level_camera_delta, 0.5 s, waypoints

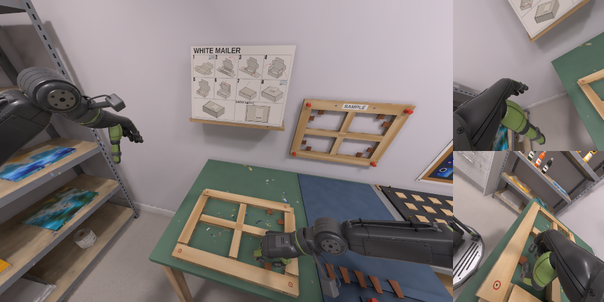R 133 563 212, -8 100 0, -97 -8 24, 11, tips 17 28 107, 18 66 108, 6 43 74, -10 41 66, -22 40 59. L -308 252 405, 0 100 1, -5 1 -100, 96, tips 15 12 123, 21 -106 124, 4 -106 125, -13 -107 122, -28 -104 102. Base. Camera 589, 0 54 84, 100 0 0

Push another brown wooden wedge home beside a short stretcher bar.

R561467492499500499503t500498500i499502500m500500500r500500500l501499501 L499500500499500500500 B500500500
